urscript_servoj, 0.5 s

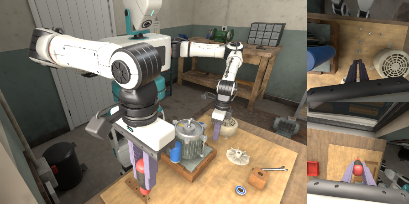R joints 120 31 -124 58 -60 90 99, 584 -299 260, 0 0 -100, -98 -18 0, 28. L joints 91 40 -107 103 87 -74 87, 447 178 42, 0 0 -100, -40 91 0, 9. Torso joints 389. Base. Camera 808 -420 597, -73 49 -49, 57 82 -2
servoj([2.0880, 0.5328, -2.1560, 1.0091, -1.0397, 1.5678, 1.7356]) # right
rq_move(198) # right
servoj([1.5900, 0.7045, -1.8590, 1.8012, 1.5235, -1.2949, 1.5162]) # left
rq_move(237) # left
set_torso([0.389])
set_base([0.000, 0.000, 0.0000])

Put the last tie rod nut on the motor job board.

servoj([2.0864, 0.5303, -2.1555, 1.0043, -1.0389, 1.5694, 1.7338]) # right
rq_move(254) # right
servoj([1.5616, 0.7014, -1.8684, 1.7888, 1.4963, -1.2697, 1.5151]) # left
rq_move(217) # left
